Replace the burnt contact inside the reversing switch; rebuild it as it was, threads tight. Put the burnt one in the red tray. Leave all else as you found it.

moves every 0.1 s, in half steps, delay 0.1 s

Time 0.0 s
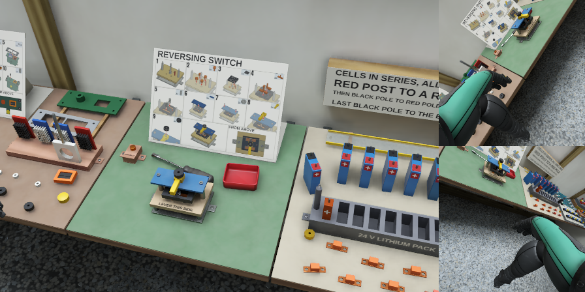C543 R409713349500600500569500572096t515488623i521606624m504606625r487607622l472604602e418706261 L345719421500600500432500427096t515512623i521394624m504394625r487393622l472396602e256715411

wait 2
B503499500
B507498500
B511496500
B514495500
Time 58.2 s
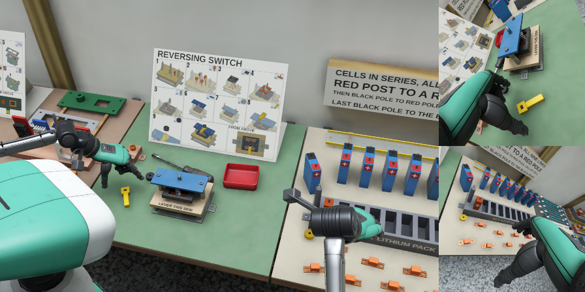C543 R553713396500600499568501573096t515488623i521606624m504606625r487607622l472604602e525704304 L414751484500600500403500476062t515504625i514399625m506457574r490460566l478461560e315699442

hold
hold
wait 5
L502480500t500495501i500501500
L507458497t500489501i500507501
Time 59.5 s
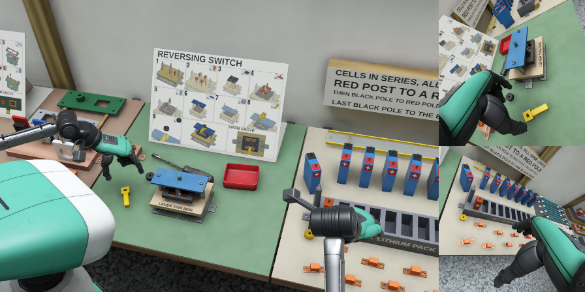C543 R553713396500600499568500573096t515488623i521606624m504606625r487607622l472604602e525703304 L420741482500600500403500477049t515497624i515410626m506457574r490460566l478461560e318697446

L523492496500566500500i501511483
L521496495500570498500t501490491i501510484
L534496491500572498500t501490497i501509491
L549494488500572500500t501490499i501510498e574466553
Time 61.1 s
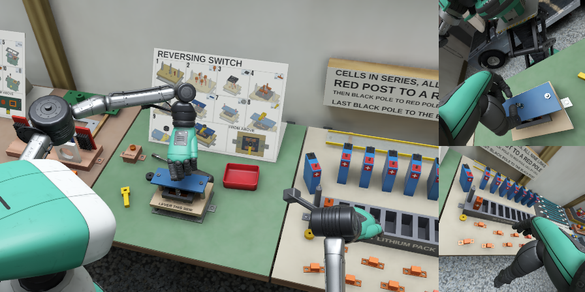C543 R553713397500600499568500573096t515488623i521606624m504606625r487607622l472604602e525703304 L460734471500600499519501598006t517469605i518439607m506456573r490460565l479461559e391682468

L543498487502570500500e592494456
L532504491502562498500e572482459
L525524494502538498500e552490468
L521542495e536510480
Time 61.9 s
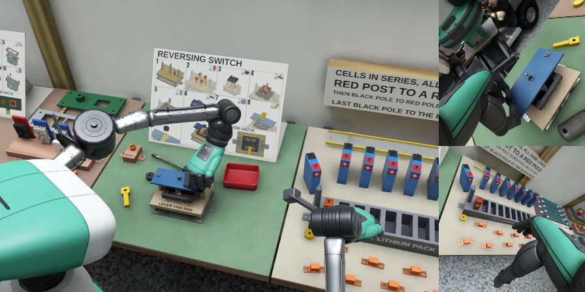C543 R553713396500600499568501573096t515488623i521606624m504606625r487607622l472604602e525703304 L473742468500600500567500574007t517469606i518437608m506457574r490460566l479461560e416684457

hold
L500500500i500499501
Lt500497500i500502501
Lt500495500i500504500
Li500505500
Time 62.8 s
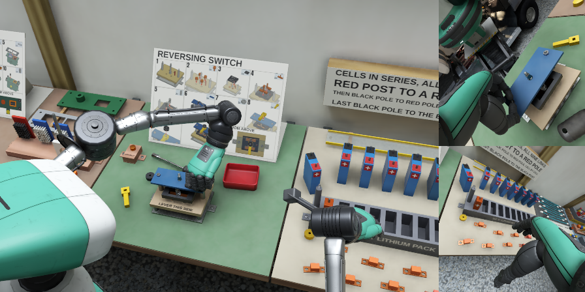C543 R553713396500600499568501573096t515488623i521606624m504606625r487607622l472604602e525703304 L473742468500600500567500574001t517467607i519444608m506457574r490460566l479461560e416684457

Lt501496498i501502498m500500499r500500499l500500499
Lt501494497i501504497m500500497r500500497l501500497
Lt501494498i501505497
Li501506497m500500497r500500497l501500497
L498498502500494500500t500494498i501507497m500500497r500500497l500500498
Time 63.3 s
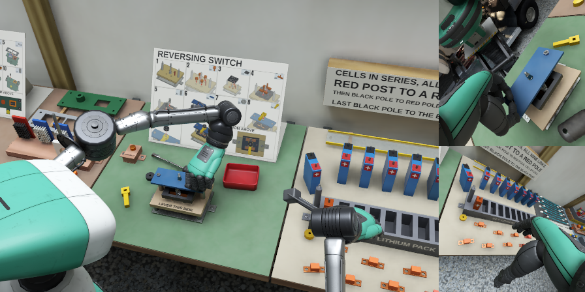C543 R553713396500600499568501573096t515488623i521606624m504606625r487607622l472604602e525703304 L473742467500600500567500574000t518465605i519444607m507457572r490460564l479461558e416684457

L498498500500486500500t500493497i501508496m500500497l500500498
L498498500500476500500t501492497i502509495m500500497r500500497l500499498
L500498500500466500500t501491496m500500497l501499498
L500498502500452500500m500500497r500499497l500499498
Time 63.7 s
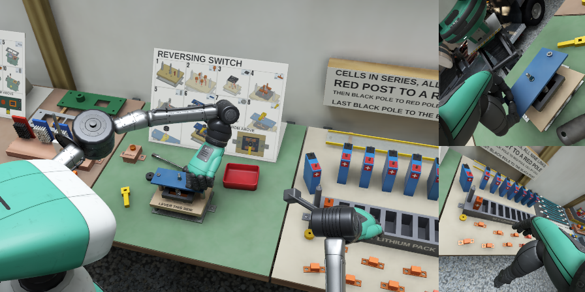C543 R553713396500600499568501573096t515488623i521606624m504606625r487607622l472604602e525703304 L473742467500600500562500578000t517465606i519444608m507457568r490460561l479461555e414684458

L500498502500438500500e455496525
L500500502500416498500m500499497l500499498
L500500502498396498500r499499499
L500500502498386498500
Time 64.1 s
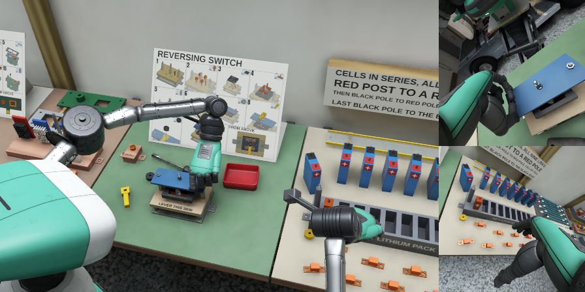C543 R553713396500600499568501573096t515488623i521606624m504606625r487607622l472604602e525704304 L473742468500600501521499598000t517465606i521445608m507456565r490459558l479459552e406684463

L500500502498384500500
L500500502498386500500t502492496r500499499l500499499e390478518
L500500502498386498500
L500500502498390498500
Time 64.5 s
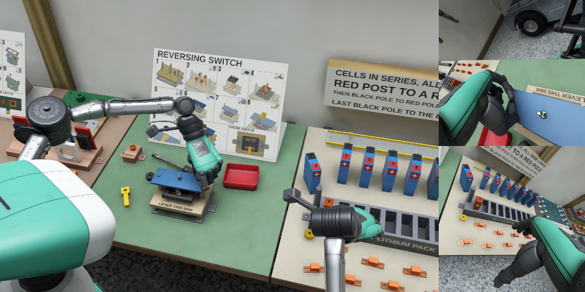C543 R553713396500600499568501573096t515488623i521606624m504606625r487607622l472604602e525704304 L474742468499600501444499583000t517465606i521445608m507456563r490458557l478459551e384682469

L498500500498394498500e433450489
L498500500498406498500
L500500498500418500500e490418472
L500500498500424500500
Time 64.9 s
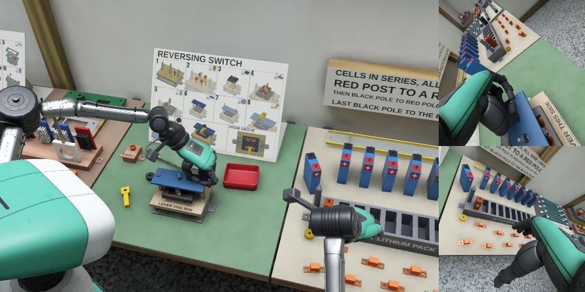C543 R553713396500600499568500573096t515488623i521606624m504606625r487607622l472604602e525703304 L474742469500600500403500523000t518465606i521445608m507456563r490458556l478458551e370672468

L500500498500430500500
L498502498500436500500
L499502496500438502500e529456472
L499504496500436502500e519494495
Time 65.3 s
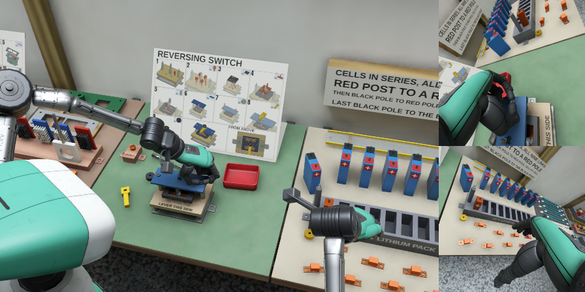C543 R553713397500600499568501573096t515488623i521606624m504606625r487607622l472604602e525704304 L474742469500600500402500478000t517465606i521445608m507456563r490458556l478458551e375654460

L499504496500420502500e520524513
L499504496502402502500e535544524
L501504496502392502500e557554524
L498504498502388502500t503491496r500499500
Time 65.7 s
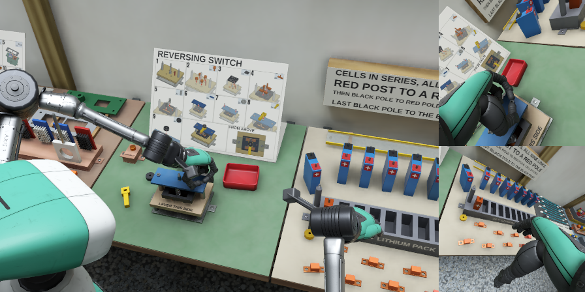C543 R553713397500600499568501573096t515488623i521606624m504606625r487607622l472604602e525704304 L474741469500600500433500426000t517465606i521445608m507456563r490458556l478458551e379657461

L498504498502386502500
L499504496502384502500
L501504496502384502500
L501504496500386502500e590524470
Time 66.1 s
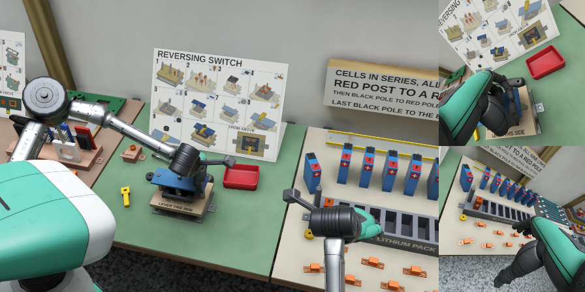C543 R553713396500600499568500573096t515488623i521606624m504606625r487607622l472604602e525704304 L473741469501600500507500400000t517465606i521445608m507456563r490457556l478458551e396662460

L501504496500386502500
L501504496500388500500
L501504496502404500500t504491496i499509495
L501504496500426502500e538520480
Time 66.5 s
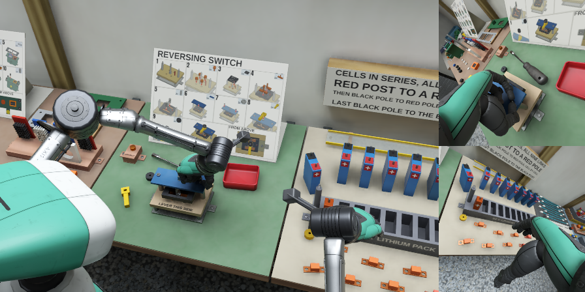C543 R553713396500600499568500573096t515488623i521606624m504606625r487607622l472604602e525704305 L473741468501600500570500429000t517465606i521445608m507456563r490457556l478458550e411668455

L501504496500458502500
L501502496500484500500
hold
hold
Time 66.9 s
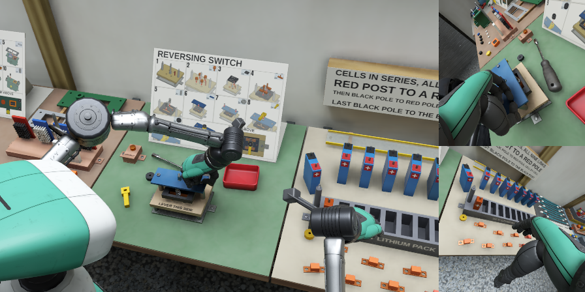C543 R553713396500600499568500573096t515488623i521606624m504606625r487607622l472604602e525704305 L473742468500600500594500466000t520465606i519444608m507456563r490457556l478458550e416671453

L502502498t501495498i501505498
L502502500500508502500t500499500i500501500
L502502500500528502500t500501500i500499500
L500502500500552500500t500502500i500498500
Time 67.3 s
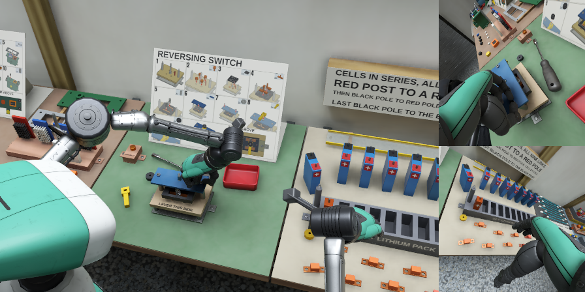C543 R553713396500600499568500573096t515488623i521606624m504606625r487607622l472604602e525704305 L473742468500600500594500465000t520465606i519444608m507456563r490457556l478458550e416671453

L500502500500580500500t500503500i500498500e460466512
L498500502500602500500t500504500i499497500
L498498502500612500500t500502500i499497500e436462520
L498498502498612500500i500496500m500500501r500500501l500500501
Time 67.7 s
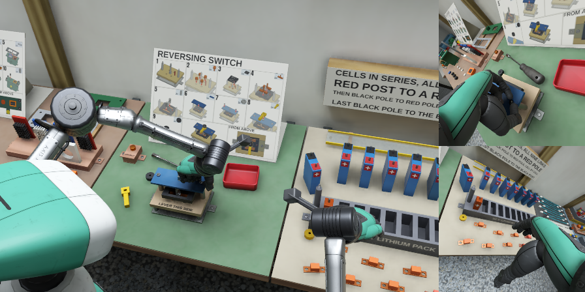C543 R553713396500600499568501573096t515488623i521606624m504606625r487607622l472604602e525704304 L473742468500600500555500417005t520469606i518441608m507456563r490457556l478458550e409665455

L500498502498612500500t499499500m500501503r500501502l500501502e415478527
L500500502498612500500i500499500m500500506r500503504l500501503e403502535
L502500500500612498500t499499500m500501507r500503504l501502506
L502500500500612498500t499500500m500500506r500503504l500501504
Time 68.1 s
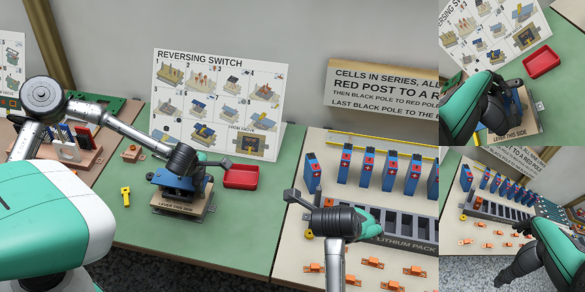C543 R553713396500600499568500573096t515488623i521606624m504606625r487607622l472604602e525703304 L473741469500600500488500401006t519468606i518438608m507456566r490459558l478459552e392661461

L502500500498614498500m500500504r500499504l500500503e398550532
L500500502498610498500m500500503r500499504l500500502
L499500504501598496500r500499503
L501500504501586496500r500500502
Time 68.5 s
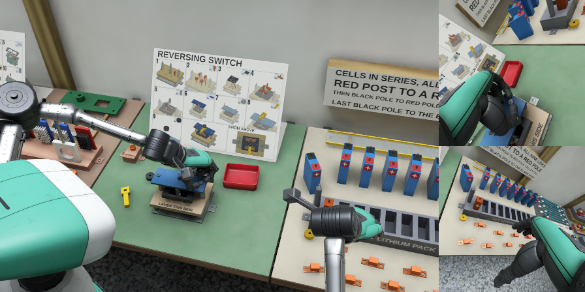C543 R553713396500600499568500573096t515488623i521606624m504606625r487607622l472604602e525703304 L473742469499600500415500447006t518468606i518438608m507457573r490460564l478460558e372669467

L504500503498580498500l500500501
L504498503498580498500e490552513
L502500500500580498500l501501501e500570514
L500502502500584500500e514582514
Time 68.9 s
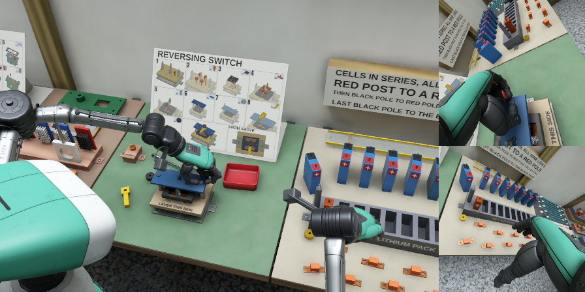C543 R553713396500600499568500573096t515488623i521606624m504606625r487607622l472604602e525704304 L474741469500600500400500496006t518468606i518438608m507457574r490460566l478460559e366677469

L500498502500596500500
L500502498500606500500
L503498496500610498500
L503500496502612500500e603514490
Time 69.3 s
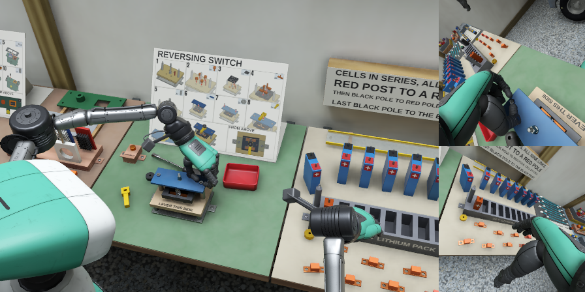C543 R553713396500600499568500573096t515488623i521606624m504606625r487607622l472604602e525704304 L473742469500600500425500566006t518468606i518438608m507457574r490460566l479461559e374690471

L501500496502614500500
L501498496502614500500e618494471
L498502498502614502500
L498498500504612501500e606486459
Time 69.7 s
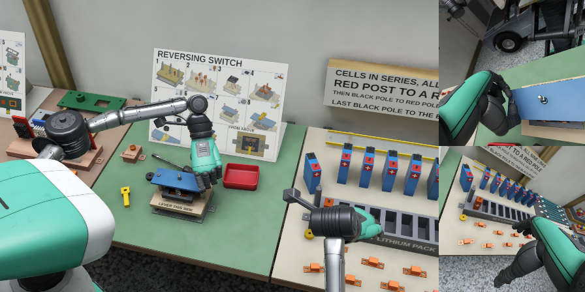C543 R553713396500600499568501573096t515488623i521606624m504606625r487607622l472604602e525703304 L474742468501600499496501600006t518468606i518438608m507457574r490460566l479461559e395693468

L498500498504606503500
L498500500504600503500e572472455
L496498501504586503500e555454460
L495498503504568501500e535452469
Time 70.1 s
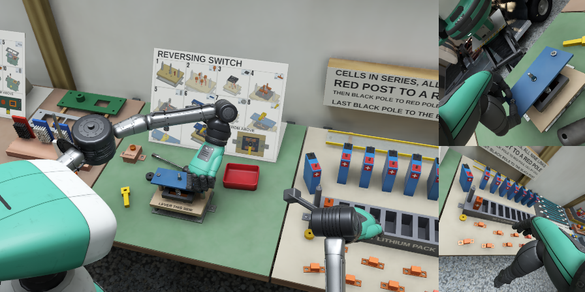C543 R553713396500600499568501573096t515488623i521606624m504606625r487607622l472604602e525704304 L473742467501600498558501582006t518468606i518438608m507457574r490460566l479461559e413690459

L497498504502538500500
L498500502502514500500
hold
L500500502
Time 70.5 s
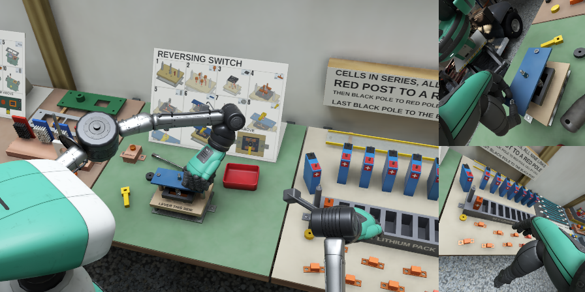C543 R553713396500600499568501573096t515488623i521606624m504606625r487607622l472604602e525703304 L473742467500600500580500560006t518468606i518438608m507457574r490460566l479461559e418684455

hold
hold
Lt499497500i500503500
Lt499495500i500505500
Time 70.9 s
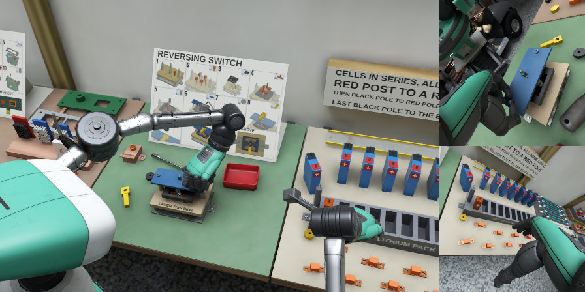C543 R553713396500600499568501573096t515488623i521606624m504606625r487607622l472604602e525703304 L473742468500600500580500560006t518468606i518438608m507457574r490460566l479461559e418684455

Li501505500
Lt500499500i500505500
Lt500502500i500501500
Lt501500498i501502498
L500500500500496500500t501497498i501503498m500500497r500500497l500500498
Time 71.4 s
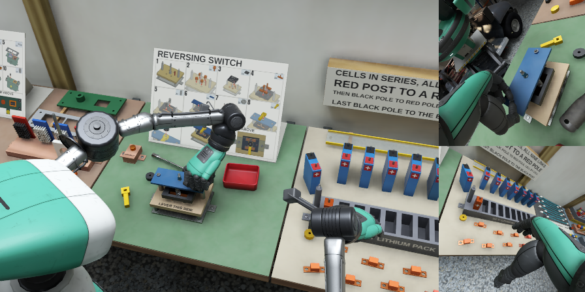C543 R553713396500600499568500573096t515488623i521606624m504606625r487607622l472604602e525703304 L473742468500600500580500560001t517466607i518443608m507457574r490460566l479461559e418684455

L500500500500476500500i501504498
L500498500500450500500t500496499i500505498m500500497r500500497l501500497
L500498500500420500500t500495498m500500497r500500497e461498526
L500498500500398500500i501505498m500500497r500500497l501499498
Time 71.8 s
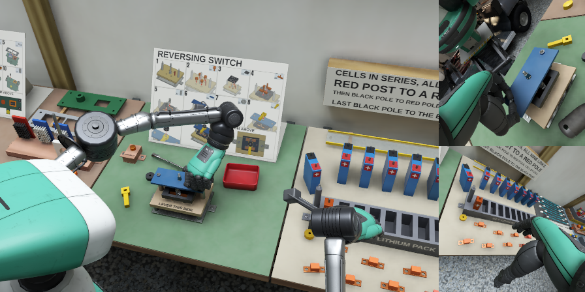C543 R553713396500600499568501573096t515488623i521606624m504606625r487607622l472604602e525703304 L473742467500600500569500573000t518465606i519444607m507457571r490460563l479461557e416685457

L500498500498388500500t501494497i501506497m500500497r500500497l500500498e414488545
L500500500498386498500m500500497r500500497l500500498
L500498500498386498500m500500497l500500498e384496542
L500498500498386498500m500500497r500499498l500499498
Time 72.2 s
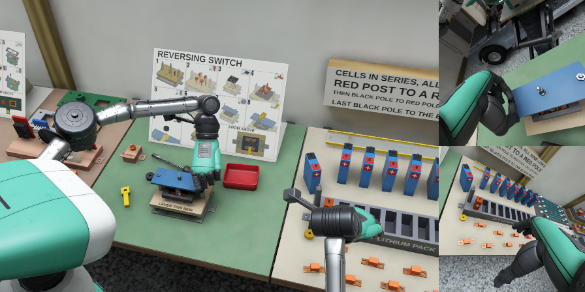C543 R553713397500600499568501573096t515488623i521606624m504606625r487607622l472604602e525703304 L473742468499600500511500599000t517465606i519444608m507457567r490460560l479461555e400683465

L500500500498386498500
L500500500500388498500m500499498r499499498l500499499e401470508
L500500500500392498500
L500500500498396498500e439446488
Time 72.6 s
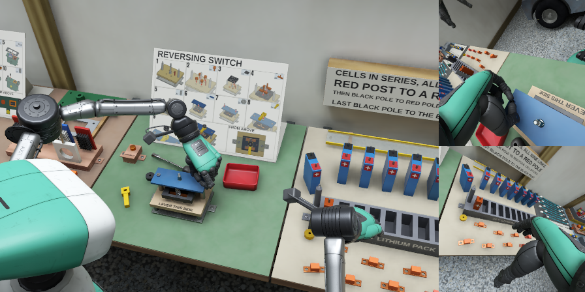C543 R553713397500600499568501573096t515488623i521606624m504606625r487607622l472604602e525703304 L474741468499600501428499569000t517465606i519444608m507456564r490459557l479460552e378680470

L500500498498406498500m500499499r500498499l500499499
L501500496498420500500
L501502496500428500500e514410464
L501502496500432500500
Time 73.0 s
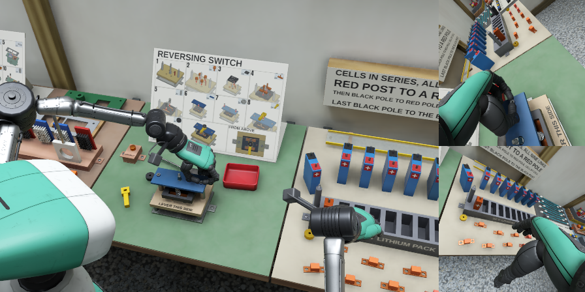C543 R553713397500600499568501573096t515488623i521606624m504606625r487607622l472604602e525704304 L474742469500600499400500509001t517465606i519444608m507455562r490458556l478458551e370668466

L499504494502436502500
L499506494501440504500e531456473
L499508494501438504500e519496497
L497510495502422502500e520526515
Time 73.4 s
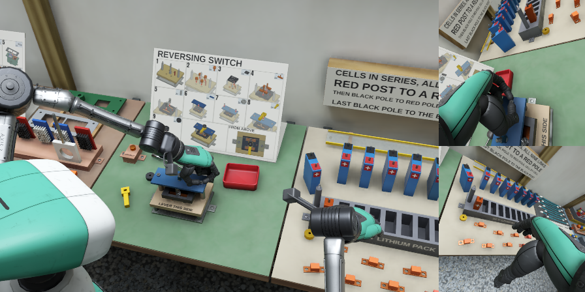C543 R553713396500600499568501573096t515488623i521606624m504606625r487607622l472604602e525703304 L474742469500600499407500463001t516465605i519444608m507455562r490457556l478458551e376653459

L496510497502402502500e535546524
L496510497502390502500e557560525
L494510497502386502500e580540507
L492508497501386504500e595518487
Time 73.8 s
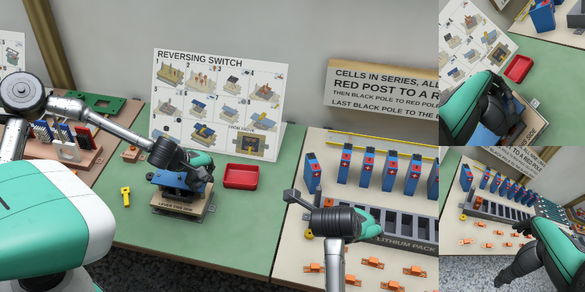C543 R553713396500600499568501573096t515488623i521606624m504606625r487607622l472604602e525704304 L474742469501600499449500414000t517464605i518443608m507455562r490457556l478458551e382660463

L492508497501386504500e602510474
L493508495501386504500e596516471
L493508495502386502500e588526472
L493506493500386502500e577536476
